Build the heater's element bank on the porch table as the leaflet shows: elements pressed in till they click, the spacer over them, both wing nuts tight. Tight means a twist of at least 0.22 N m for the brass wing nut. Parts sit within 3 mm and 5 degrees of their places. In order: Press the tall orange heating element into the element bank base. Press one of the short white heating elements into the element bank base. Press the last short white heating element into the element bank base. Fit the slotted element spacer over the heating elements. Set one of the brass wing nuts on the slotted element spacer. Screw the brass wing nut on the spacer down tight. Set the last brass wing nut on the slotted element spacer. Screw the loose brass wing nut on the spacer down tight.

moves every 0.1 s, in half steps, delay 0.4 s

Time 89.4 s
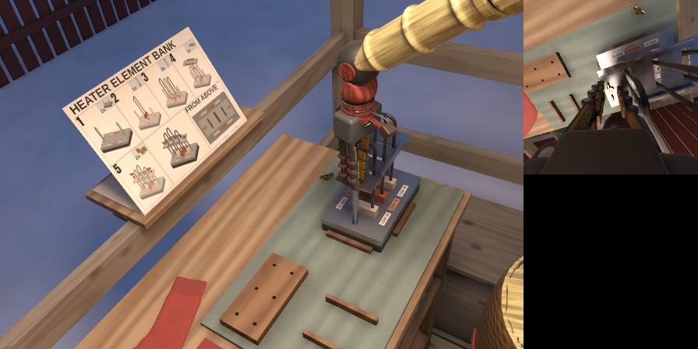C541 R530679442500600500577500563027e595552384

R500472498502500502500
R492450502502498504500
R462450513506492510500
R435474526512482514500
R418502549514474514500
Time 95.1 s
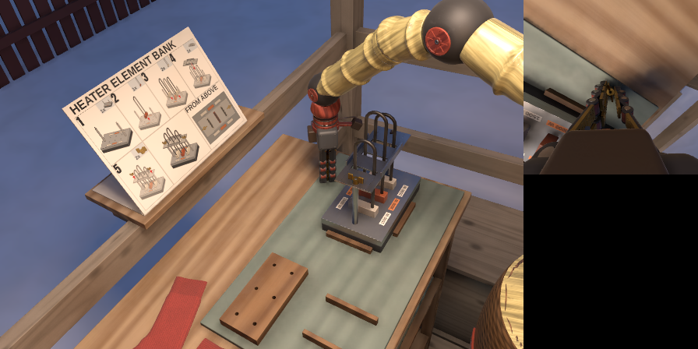C541 R518725496500600500496500600013e569591429

R500470496
R502442496
R508412498504500504500
R518404495508500506500
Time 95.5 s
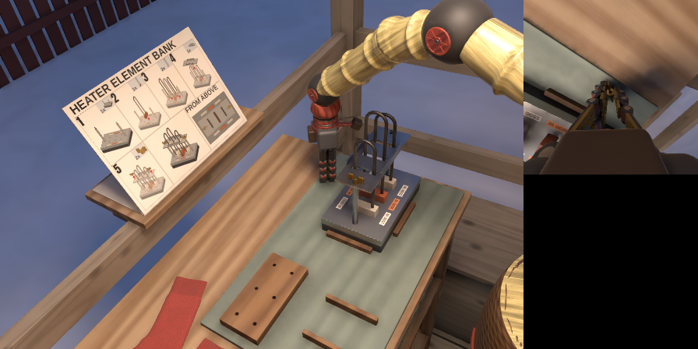C541 R518725496500600500496500600013e569591429

R528394495510502508500
R534392493512502508500
R542392493510504508500
R548396492508504506500
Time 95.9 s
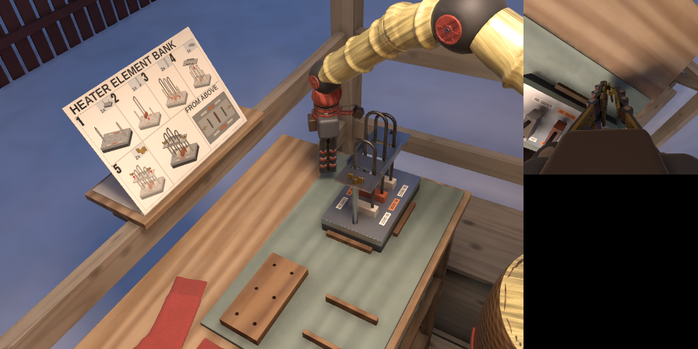C541 R519710495498600503496497600013e574581423

R556402492506504504500
R566410490504506502500
R580422485498506500500
R592436485494506496500
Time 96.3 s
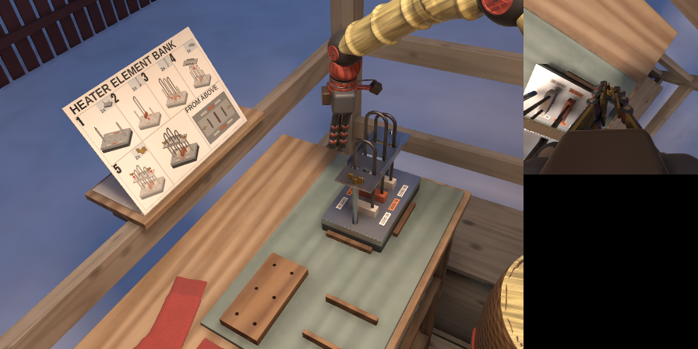C541 R527688494492599511498488599013e586566412

R600462485488508490500
R599484481482508487500
R575504475482506489500
R545514468486504490500
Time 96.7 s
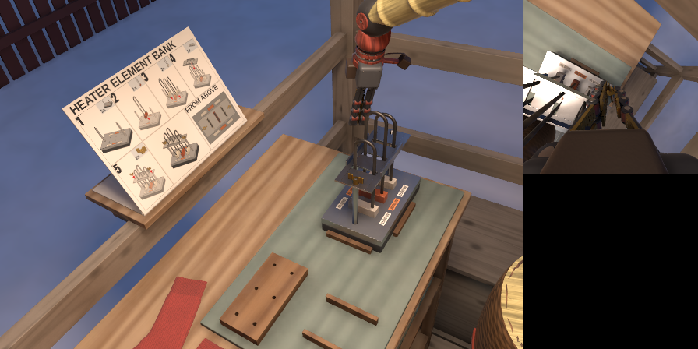C541 R543672492491599512503488599013e597556402

R515516467
R497510472498502496500
R493502482
hold
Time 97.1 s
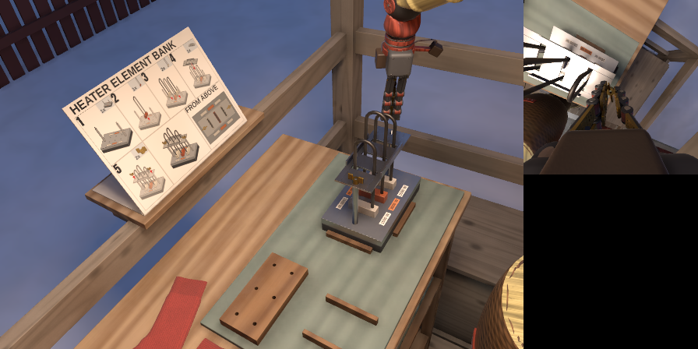C541 R559672487498600501507499600013e601555402

R502498498
hold
hold
hold
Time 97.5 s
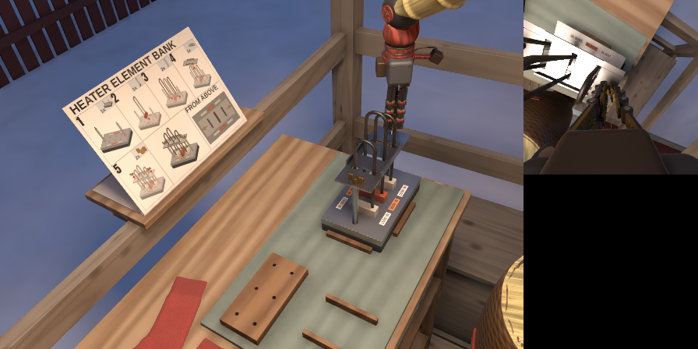C541 R558674484500600500507500600013e601555401

R502504496
R504514496
R504518498
R502514498
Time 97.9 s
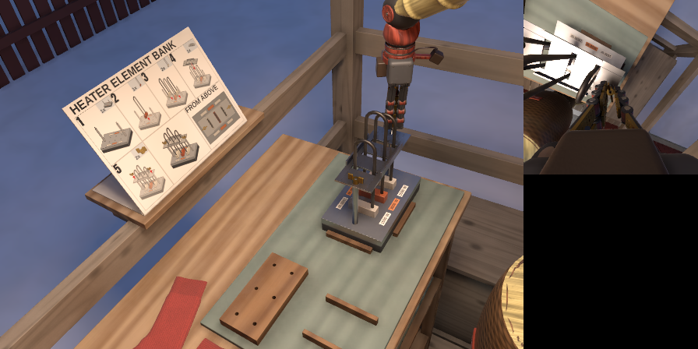C541 R558674484500600500507500600013e601555401

hold
hold
R500502498
R500500500
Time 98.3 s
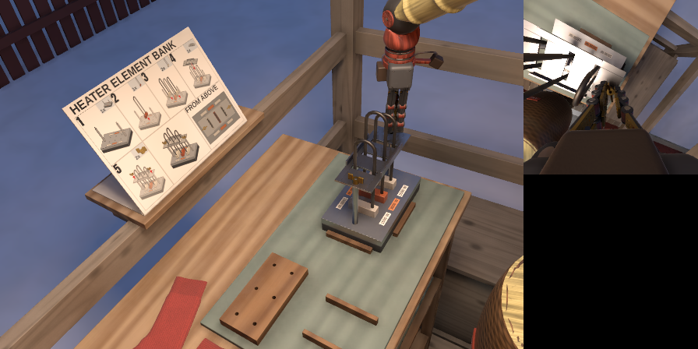C541 R558677484500600500507500600013e600556402

R498500498
R498500496
hold
R502500492
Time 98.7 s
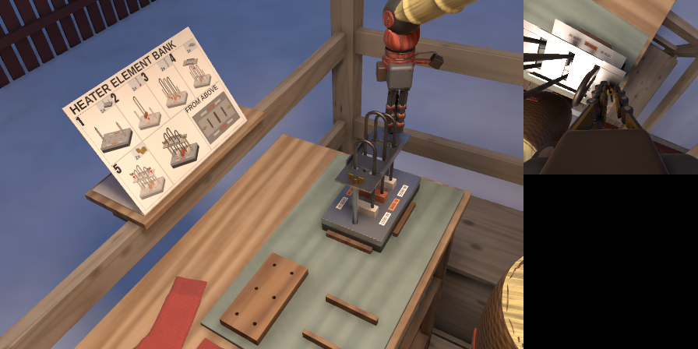C541 R558677484500600500507500600013e600556403

hold
R504500492
R506496496
R506496498
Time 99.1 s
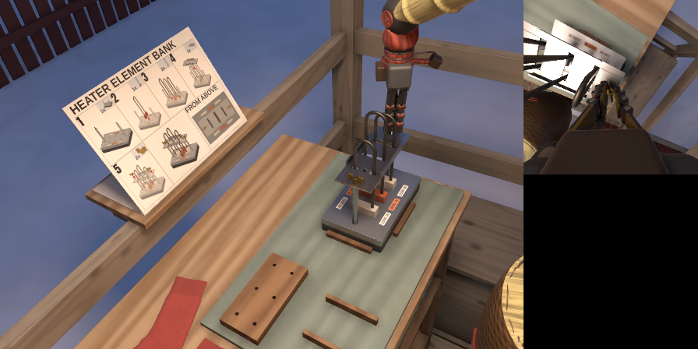C541 R558677484500600500507500600013e600556402

R506496500
R504496502
hold
R502496502
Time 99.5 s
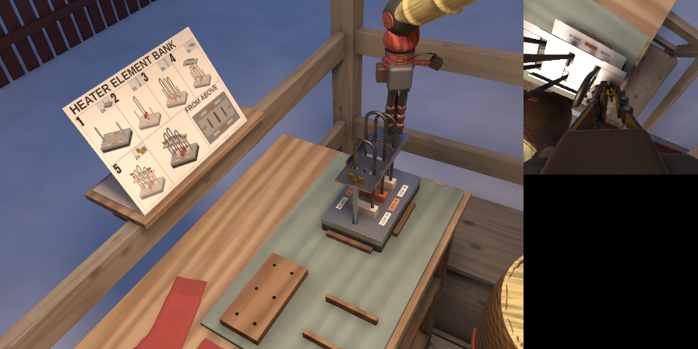C541 R558677484500600500507500600013e601556402

R502498500
R502500498
hold
hold
hold
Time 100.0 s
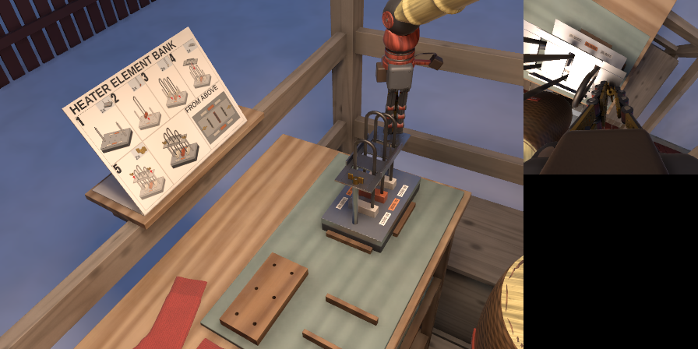C541 R558677484500600500508500600013e600556403

R502502496
R502508496500506500500
R502508496500538500500
R504502498500574500500
R502502498500594500500
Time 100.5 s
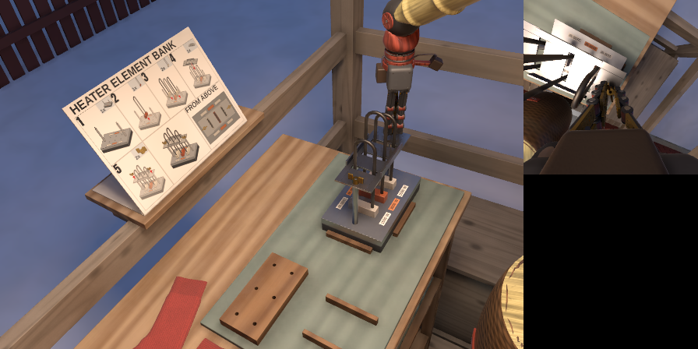C541 R558678484500600500508500600013e600556403

R502502498498590500500
R502502498500558500500
R502502498500524500500
hold
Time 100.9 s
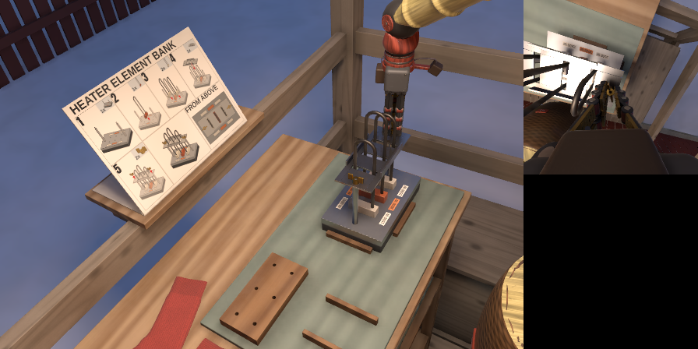C541 R558679484500600500541500591013e600556403

hold
R502498496500500500510
R502496496
hold
